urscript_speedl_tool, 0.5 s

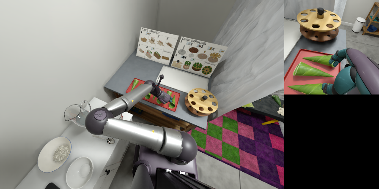R 191 664 386, 21 90 38, 82 6 -58, 54, tips 15 12 124, 24 81 125, 6 82 125, -10 40 66, -22 39 60. Base. Head 8 58. Camera 760, 0 85 53, 100 0 0

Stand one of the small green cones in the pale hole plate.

speedl(in_tool([-0.018, -0.033, 0.009, 0.04, 0.05, -0.19]), a=5)
rq_move(110)
set_thumb([0.000, 0.000, 0.000])
set_index([0.000, 0.000, 0.000])
set_middle([0.000, 0.000, 0.000])
set_ring([0.000, 0.000, 0.000])
set_little([0.000, 0.000, 0.000])
set_base([0.000, 0.000, 0.000])
set_head([0.00, 0.00])
